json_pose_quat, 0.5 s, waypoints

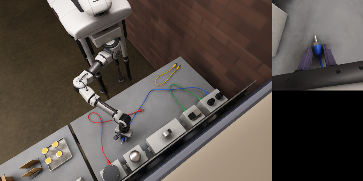R 782 -267 17, 19 -28 -94, -83 -56 0, 29. Base. Camera 1042 -269 1177, -40 22 -89, 55 83 -5
{"arm": {"position": [0.782, -0.267, 0.017], "rotation": [0.082, 0.869, -0.463, 0.151], "gripper": 0.029}, "base": [0.000, 0.000, 0.000]}

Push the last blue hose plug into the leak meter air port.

{"arm": {"position": [0.783, -0.267, 0.016], "rotation": [0.082, 0.869, -0.463, 0.152], "gripper": 0.000}}
